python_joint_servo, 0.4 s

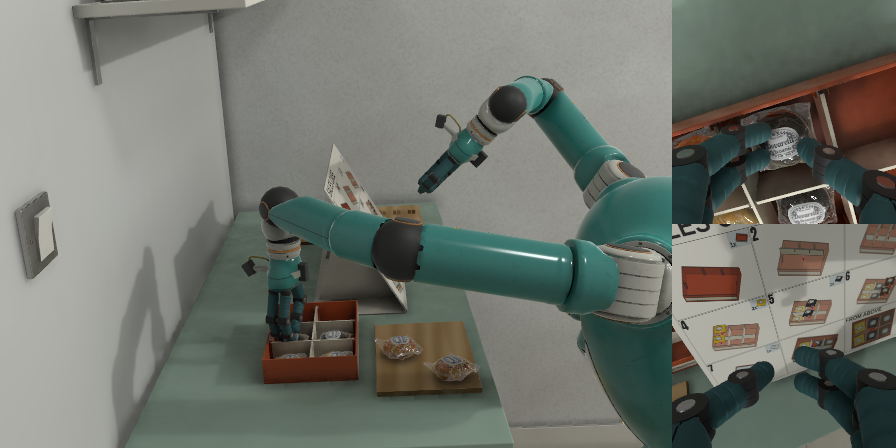R joints 148 87 -76 137 -93 91 -4, 462 -190 230, 71 -3 -71, -5 -100 -1, 15, tips 0 -16 145, 12 16 147, -12 15 147. L joints 126 46 -86 57 -76 90 -57, 655 142 43, 1 -1 -100, -10 -100 0, 20, tips 0 19 145, 12 -18 146, -12 -18 147. Torso joints 359. Base. Camera 142 1418 671, 29 -91 -30, -96 -29 -6
right.servo_j([2.587, 1.514, -1.327, 2.394, -1.623, 1.583, -0.072])
right.gripper.move(0.015)
right.move_thumb(0.000, -0.016, 0.145)
right.move_index(0.012, 0.016, 0.147)
right.move_middle(-0.012, 0.015, 0.147)
left.servo_j([2.192, 0.797, -1.507, 0.993, -1.328, 1.576, -1.003])
left.gripper.move(0.020)
left.move_thumb(0.000, 0.019, 0.145)
left.move_index(0.012, -0.018, 0.146)
left.move_middle(-0.012, -0.018, 0.147)
torso.move(0.359)
base.move(0.000, 0.000, 0.000)

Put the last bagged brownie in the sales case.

left.servo_j([2.218, 0.820, -1.498, 1.024, -1.319, 1.604, -0.984])
left.gripper.move(0.028)
left.move_thumb(0.000, 0.022, 0.146)
left.move_index(0.012, -0.021, 0.148)
left.move_middle(-0.012, -0.022, 0.146)
